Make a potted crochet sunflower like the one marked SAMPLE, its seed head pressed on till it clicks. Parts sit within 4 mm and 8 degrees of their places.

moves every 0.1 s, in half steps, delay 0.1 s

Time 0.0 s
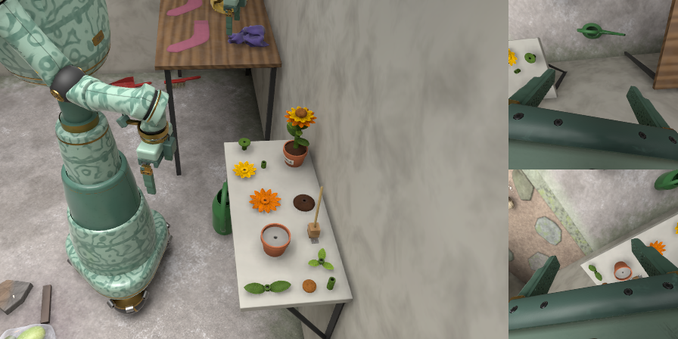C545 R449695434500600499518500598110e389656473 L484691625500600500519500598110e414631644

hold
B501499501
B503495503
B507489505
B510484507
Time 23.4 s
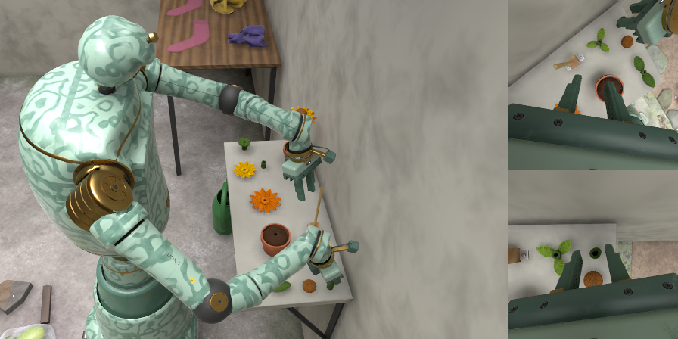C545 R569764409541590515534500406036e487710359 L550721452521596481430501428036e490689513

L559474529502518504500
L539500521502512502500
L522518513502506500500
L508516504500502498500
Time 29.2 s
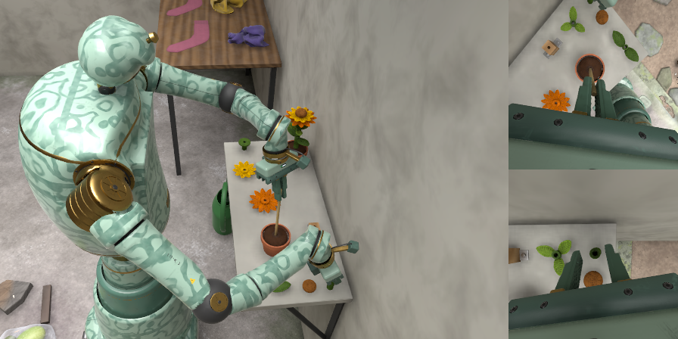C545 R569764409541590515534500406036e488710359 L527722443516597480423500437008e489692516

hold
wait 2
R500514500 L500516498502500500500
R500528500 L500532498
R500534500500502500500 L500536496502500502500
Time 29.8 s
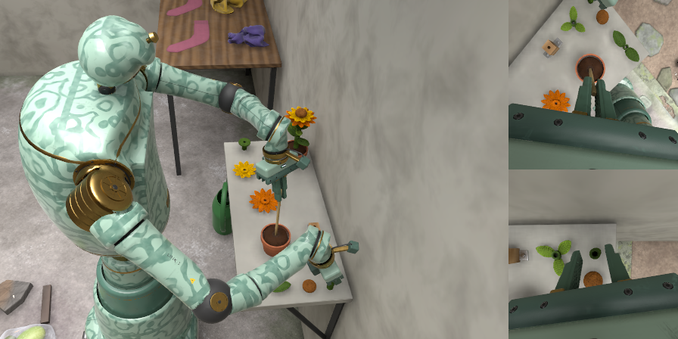C545 R569766409541590515534500406036e487711360 L527724443516597481423500437008e488694516

R500530500 L500530498
R500518500 L500520498
L500510500
hold
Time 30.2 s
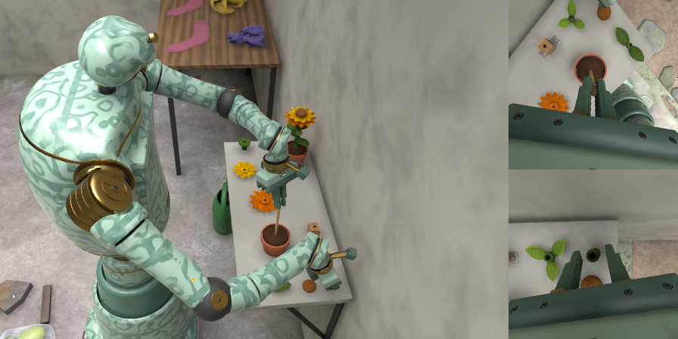C545 R569772409541590515533500406036e487713362 L527730443515597481423500437008e487697515

hold
R498500500500500500475 L498498500502500500521
hold
R500500500
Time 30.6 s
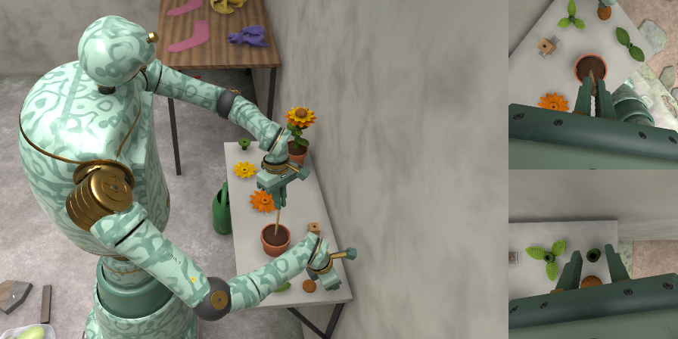C545 R569772409541590515533500406029e487713362 L527730443515597482423500437018e487697515

L500500500
L498498502
L490484512
R498496500 L479468525e499490528
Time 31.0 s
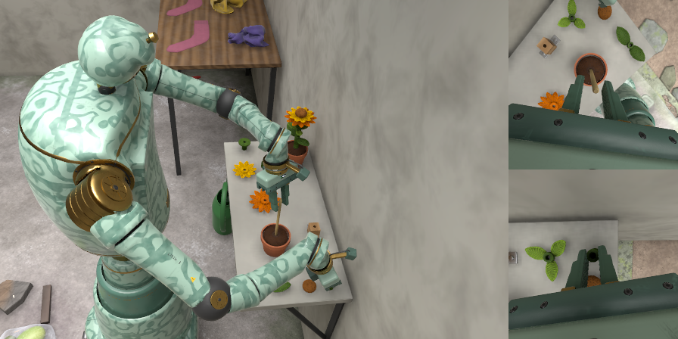C545 R569772409541590515533500406017e487713362 L527730443515597482423500437029e487696516

R498480500 L475466535500496500500
R494460504 L477474541500492500500
R476442511 L480492562502484500500
R456428519 L484512586502474500500
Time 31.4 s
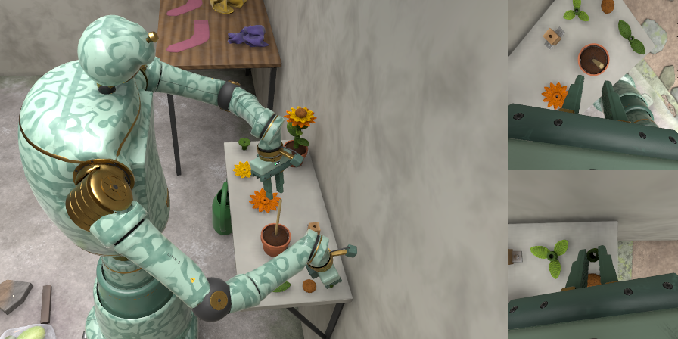C545 R568766410541590515533500406017e487711359 L522724452517597483426501433029e486694527

R439426529 L488526594502470500500
R431426534e494494480 L490534592504468498500
R429426536 L492536586504466498500
R429428536 L494536580502466496500e459520555
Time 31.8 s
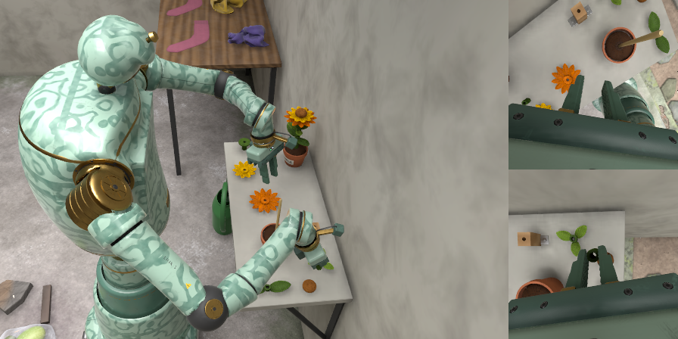C545 R554750417542590515533500406017e485709353 L520730472522597489443503418029e478697543

R429430538 L496536576502466496500e457522549
R425430540 L496536576502466496507
R427430540 L496536574502466494500
R429430542 L498536570500466492500
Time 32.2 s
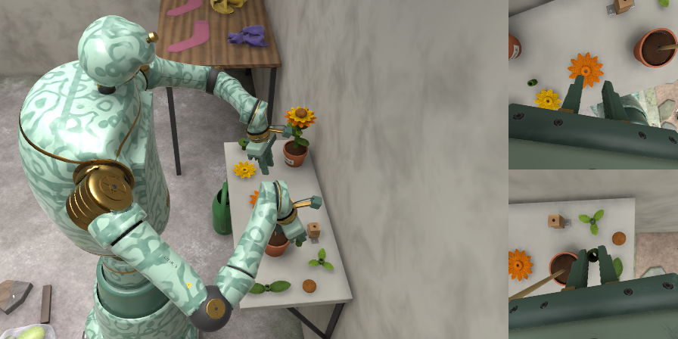C545 R538734425542590515533500406017e489704354 L519738489527596496467505406036e468701554

R431430546 L498536570500466492500
R433430546 L498538572500468492500
R443432549 L498542572498468492500
R457438549 L496542572498468492500
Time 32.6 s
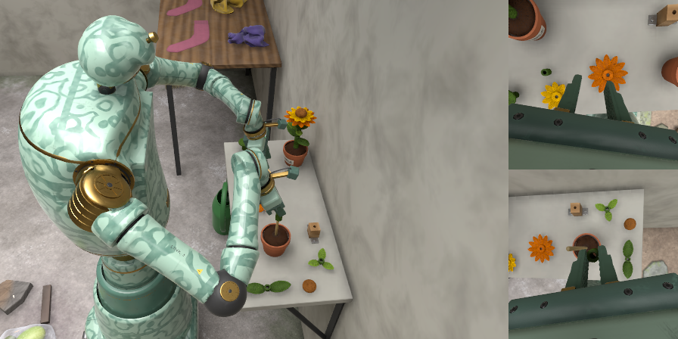C545 R524719435542590515533500406017e498693361 L519746504533594503492506400036e458703562

R483456540 L498546574498468490500
R505476526 L498550576498468488500
R510490512 L498556574498468490500
L498560572496470490500
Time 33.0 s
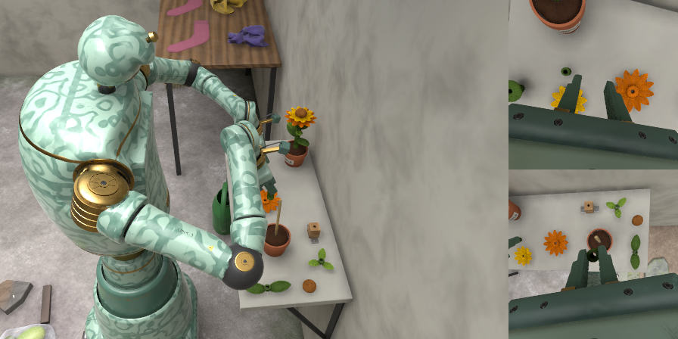C545 R522711442541590514533500406017e502686367 L519758521538592510518504402036e446705568

L499556556498478490500
L497546534498484492500
L498526514
hold
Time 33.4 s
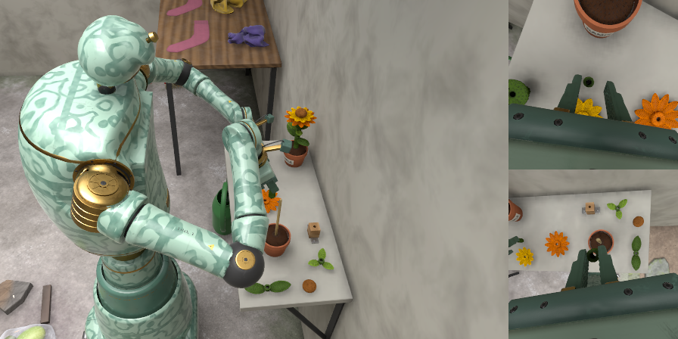C545 R522710442541590514533500406017e502686367 L519769532541590515533500406036e441707569

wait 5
L500498498
hold
hold
R510500500
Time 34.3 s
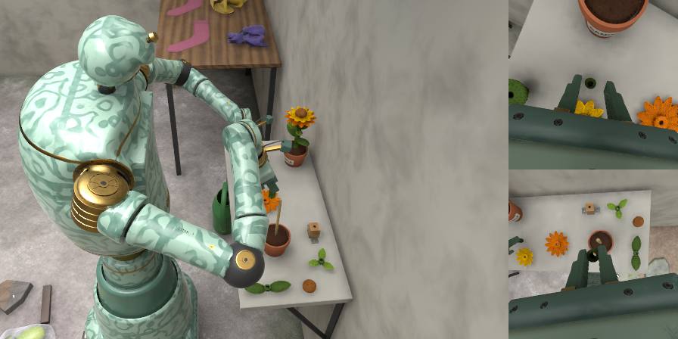C545 R522710442541590514533500406017e502686367 L519769531541590515533500406036e441707569

R524502501
R528502501e496518506
R526502499
R516504498500500498500
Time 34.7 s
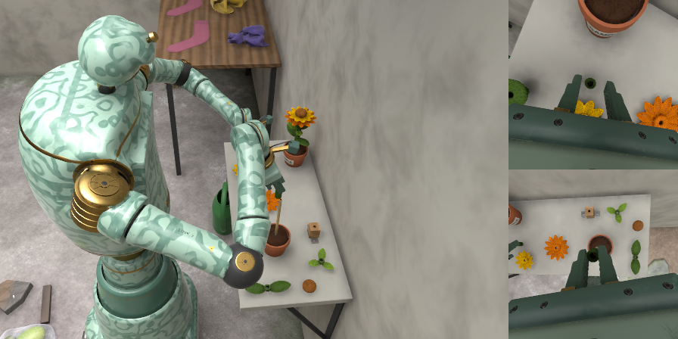C545 R527711442541590514533500406017e502689368 L519769531541590515533500406036e441707569

R504508500
R498512500
R498516500
R500530498
